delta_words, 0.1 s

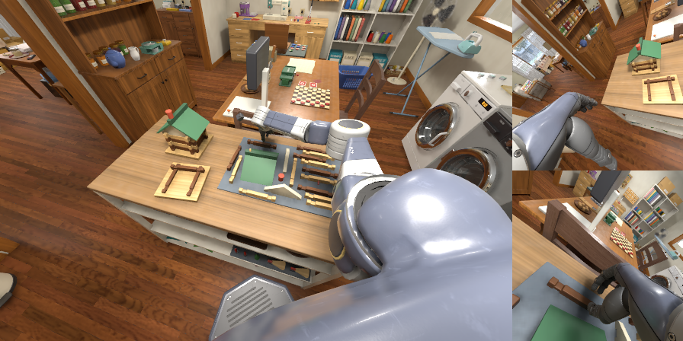R 44 569 672, 2 100 7, 28 -7 96, 23, tips 15 28 125, 24 66 125, 6 66 126, -10 40 66, -21 39 59. L -473 219 159, 0 100 0, 47 0 -88, 96, tips 15 12 123, 21 -106 124, 4 -106 125, -13 -107 122, -28 -104 102. Base. Head -28 51. Camera 646, 0 78 62, 100 0 0

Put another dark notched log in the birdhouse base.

R right 5 down 14 away 2 tipaway 0 open 1t500500500i500501500m500500500r500500500l500500500 L right 0 B500500500 E501500
